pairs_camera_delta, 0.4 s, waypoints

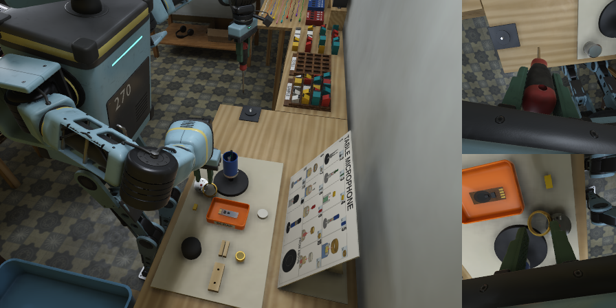R -88 81 1007, 2 72 70, -97 -15 18, 30. L 43 -348 1085, 3 70 71, -56 60 -57, 31. Base. Camera 889, -2 -70 -71

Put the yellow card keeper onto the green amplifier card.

R: position x=-34 y=+77 z=+35 rotation rx=+0.0 ry=+0.0 rz=+0.1 | L: position x=+0 y=+0 z=-1 grip=-31 | base forward=+0 left=+0 turn_left=+0.0
